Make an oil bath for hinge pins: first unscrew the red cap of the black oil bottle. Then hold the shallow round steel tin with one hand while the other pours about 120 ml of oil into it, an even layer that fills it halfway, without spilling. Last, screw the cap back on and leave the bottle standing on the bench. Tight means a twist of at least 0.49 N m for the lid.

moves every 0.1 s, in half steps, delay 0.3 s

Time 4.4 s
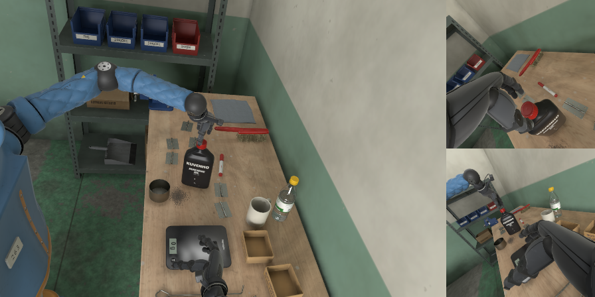C540 R509707381431547555562500578090t517493624i528600625m506600625r483600621e459697301 L512694493500600500472500404058t517490624i527417625m506415625r484414621e427641489

L499512498t500501500i500501500
Lt500500499i500502500m500501500
Lt500501499i500498500
hold
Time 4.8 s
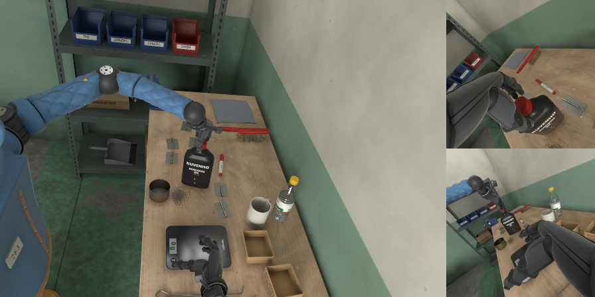C540 R509707381431547555562500578090t517493624i528600625m506600625r483600621e459697301 L512699493500600499472499404054t517489624i527419625m506417625r484417621e428644490

L496496498t500499500
hold
Lt500494500i500505500m500505500r500505500
Lt500495500
Lt500495500m500505500r500505500
Lt500496500i500505500m500505500r500505500
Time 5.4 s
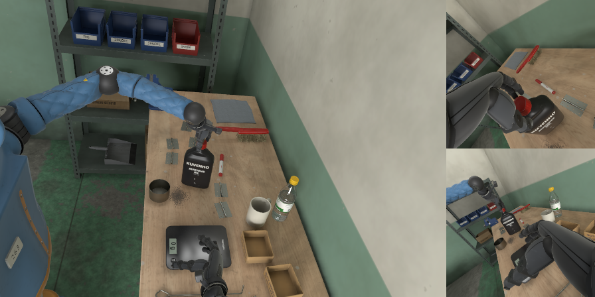C540 R509707381431547555562500578090t517493624i528600625m506600625r483600621e459697301 L512700493500600499472499404055t517489623i527418625m506418625r484417621e428644490

Lt500496500i500505500m500505500r500505500
Li499505500m500505500r500505500
Lt500496500i499506500m500505500r500505500
Lt500496500i499506500m500505500r500505500
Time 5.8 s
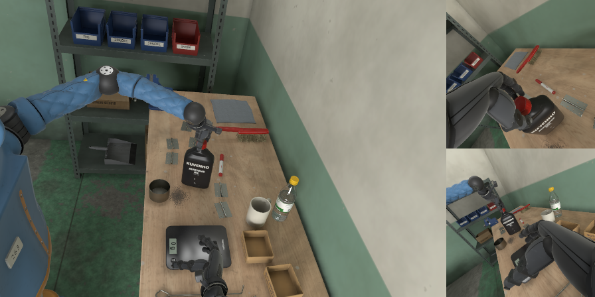C540 R509707381431547555562500578090t517493624i528600625m506600625r483600621e459697301 L512699493500600499472499404043t517483624i526424625m506424625r485423621e428644490

Lt500496500i499506500m500505500r500505500
Lt500493499i500504499m500502499r501506500
Lt502475493i499513496m500506497
Lt504460485i498521492m500510495
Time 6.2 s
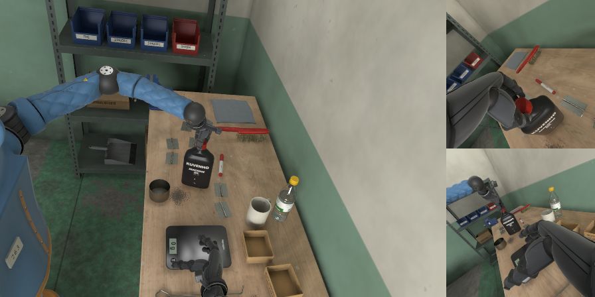C540 R509707381431547555562500578090t517493624i528600625m506600625r483600621e459697301 L512699493500600499472499404034t517480624i526430625m506429625r485430621e428644490

Lt505458482i498524491m500513495
Lt506459483i498526491m500516495r500502500
Lr500502500
Li498527490
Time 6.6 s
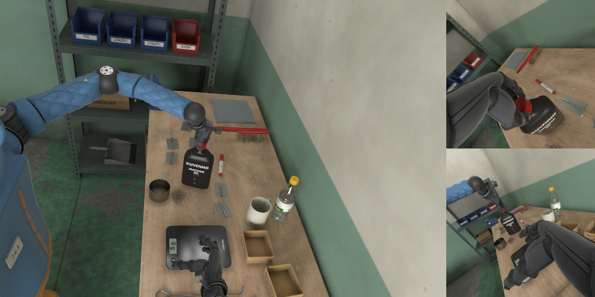C540 R509707381431547555562500578090t517493624i528600625m506600625r483600621e459697301 L512700493500600499472499404030t516477623i526431625m506429624r486435621e428644490

hold
hold
hold
L495492497
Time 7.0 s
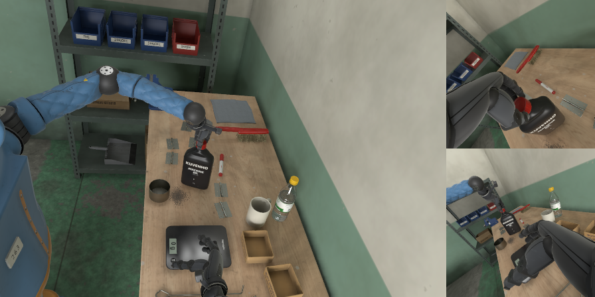C540 R509707381431547555562500578090t517493624i528600625m506600625r483600621e459697301 L512700493500600499472500404030t515476623i526431625m506429625r486437621e428644490

hold
hold
L497478497t508459482
L497462497500504500500
